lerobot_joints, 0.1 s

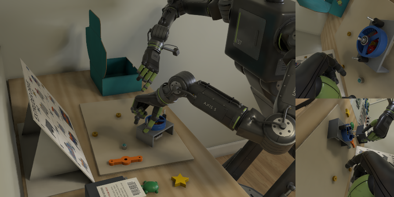R joints 62 72 -83 127 60 -33 -32, 426 -192 920, 54 -6 -84, 11 99 0, 57, tips 15 -2 124, 15 96 126, 6 43 74, -10 40 66, -21 39 59. L joints 47 37 -53 106 56 -61 -36, 517 92 912, 44 9 -89, -16 99 2, 29, tips 15 -16 124, 15 -77 125, 6 -43 74, -10 -40 66, -22 -39 59. Torso joints 445. Base. Camera 826 994 1529, -30 -83 -48, -95 32 5
{"right_j1.pos": 62.3, "right_j2.pos": 71.7, "right_j3.pos": -82.8, "right_j4.pos": 127.1, "right_j5.pos": 59.9, "right_j6.pos": -33.0, "right_j7.pos": -31.5, "right_grip.pos": 59, "right_thumb_x.pos": 15.1, "right_thumb_y.pos": -2.5, "right_thumb_z.pos": 124.4, "right_index_x.pos": 15.3, "right_index_y.pos": 95.7, "right_index_z.pos": 125.7, "right_middle_x.pos": 6.1, "right_middle_y.pos": 43.3, "right_middle_z.pos": 74.1, "right_ring_x.pos": -9.9, "right_ring_y.pos": 40.4, "right_ring_z.pos": 66.0, "right_little_x.pos": -21.4, "right_little_y.pos": 39.4, "right_little_z.pos": 59.3, "left_j1.pos": 47.1, "left_j2.pos": 37.5, "left_j3.pos": -53.4, "left_j4.pos": 105.5, "left_j5.pos": 56.2, "left_j6.pos": -60.5, "left_j7.pos": -36.4, "left_grip.pos": 30, "left_thumb_x.pos": 15.2, "left_thumb_y.pos": -16.4, "left_thumb_z.pos": 124.3, "left_index_x.pos": 14.7, "left_index_y.pos": -77.0, "left_index_z.pos": 125.1, "left_middle_x.pos": 6.1, "left_middle_y.pos": -43.4, "left_middle_z.pos": 74.2, "left_ring_x.pos": -10.0, "left_ring_y.pos": -40.2, "left_ring_z.pos": 66.1, "left_little_x.pos": -21.5, "left_little_y.pos": -38.5, "left_little_z.pos": 59.5, "t1.pos": 445.0, "forward.pos": 0.0, "left.pos": 0.0, "turn_left.pos": 0.0}

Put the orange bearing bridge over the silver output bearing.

{"right_j1.pos": 62.3, "right_j2.pos": 71.7, "right_j3.pos": -82.8, "right_j4.pos": 127.1, "right_j5.pos": 59.9, "right_j6.pos": -33.0, "right_j7.pos": -31.5, "right_grip.pos": 59, "right_thumb_x.pos": 15.1, "right_thumb_y.pos": -2.4, "right_thumb_z.pos": 124.4, "right_index_x.pos": 15.3, "right_index_y.pos": 95.8, "right_index_z.pos": 125.7, "right_middle_x.pos": 6.1, "right_middle_y.pos": 43.4, "right_middle_z.pos": 73.8, "right_ring_x.pos": -9.9, "right_ring_y.pos": 40.4, "right_ring_z.pos": 66.1, "right_little_x.pos": -20.7, "right_little_y.pos": 39.6, "right_little_z.pos": 59.4, "left_j1.pos": 47.5, "left_j2.pos": 38.4, "left_j3.pos": -53.7, "left_j4.pos": 93.8, "left_j5.pos": 68.4, "left_j6.pos": -53.5, "left_j7.pos": -57.4, "left_grip.pos": 30, "left_thumb_x.pos": 14.6, "left_thumb_y.pos": -16.7, "left_thumb_z.pos": 124.2, "left_index_x.pos": 14.7, "left_index_y.pos": -77.0, "left_index_z.pos": 125.0, "left_middle_x.pos": 6.1, "left_middle_y.pos": -43.4, "left_middle_z.pos": 74.3, "left_ring_x.pos": -10.1, "left_ring_y.pos": -40.3, "left_ring_z.pos": 65.7, "left_little_x.pos": -21.2, "left_little_y.pos": -38.5, "left_little_z.pos": 59.5, "t1.pos": 445.0, "forward.pos": 0.0, "left.pos": 0.0, "turn_left.pos": 0.0}
